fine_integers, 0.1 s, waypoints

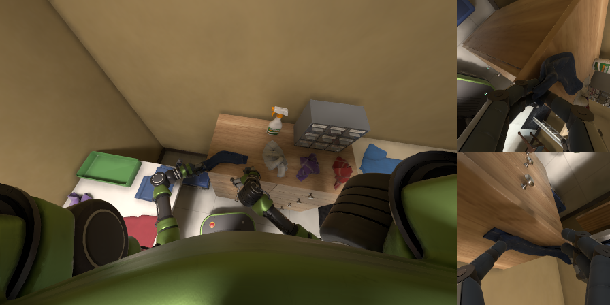R 353 -88 238, 44 29 -85, -60 80 -3, 80, tips 0 -49 146, 12 48 147, -12 48 147. L 423 120 192, 32 -62 -71, 34 -63 70, 0, tips 0 12 145, 12 0 147, -12 -2 147. Base. Camera 94 -5 1015, 46 -4 -89, -8 -100 0
35339,-8795,23847,-8250,24621,1941,7976,0,-4925,14586,1152,4768,14669,-1152,4753,14679,42301,11974,19166,23071,5739,2284,0,0,1202,14543,1151,-35,14673,-1151,-152,14710,0,0,0

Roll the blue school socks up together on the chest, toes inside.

35348,-8776,23841,-8247,24624,1950,7987,0,-4953,14584,1151,4768,14644,-1151,4754,14655,42363,11863,19264,23926,6011,1926,0,0,-1020,13394,1151,1673,13739,-1151,1636,13725,4,-4,3
